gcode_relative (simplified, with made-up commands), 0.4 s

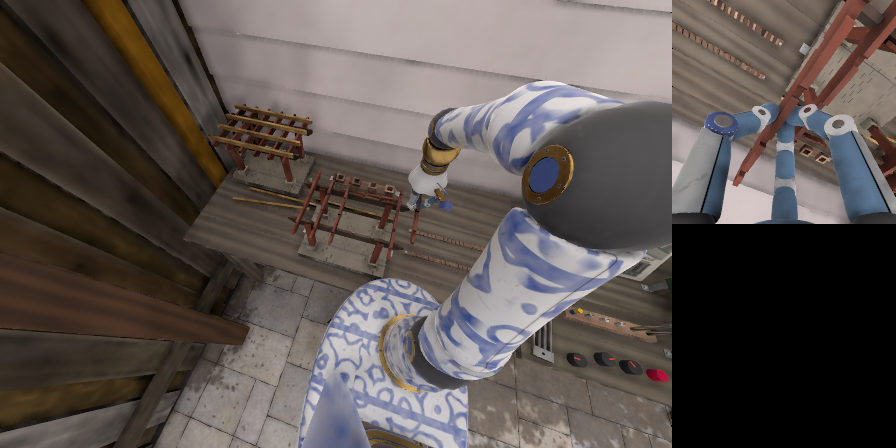R 429 55 278, 1 -6 -100, 0 100 -6, 5, tips 0 -14 147, 7 6 145, -6 5 146. Base. Camera 3 170 824, 47 14 -87, 29 -96 0

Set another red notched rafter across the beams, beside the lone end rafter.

G91 G1 X-25.9 Y73.5 Z-1.8 A-1.1 B0.2 C-0.1 S0.0
